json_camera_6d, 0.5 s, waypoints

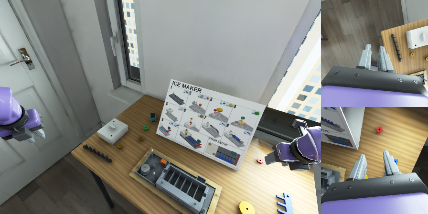R 412 192 547, 6 51 85, 99 7 -12, 43. L -426 100 527, -20 52 83, 85 -33 41, 21. Base. Camera 640, 0 -78 -63
{"right": {"position": [0.412, 0.192, 0.547], "rotation": [0.122, -0.854, 0.505, 0.990, 0.071, -0.118], "gripper": 0.043}, "left": {"position": [-0.426, 0.100, 0.527], "rotation": [-0.487, -0.787, 0.379, 0.851, -0.330, 0.407], "gripper": 0.021}, "base": [0.000, 0.000, 0.000]}

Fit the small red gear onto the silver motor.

{"right": {"position": [0.448, 0.214, 0.672], "rotation": [-0.053, -0.874, 0.484, 0.998, -0.036, 0.044], "gripper": 0.043}, "left": {"position": [-0.426, 0.100, 0.528], "rotation": [-0.487, -0.786, 0.380, 0.851, -0.330, 0.408], "gripper": 0.021}, "base": [0.000, 0.000, -0.001]}
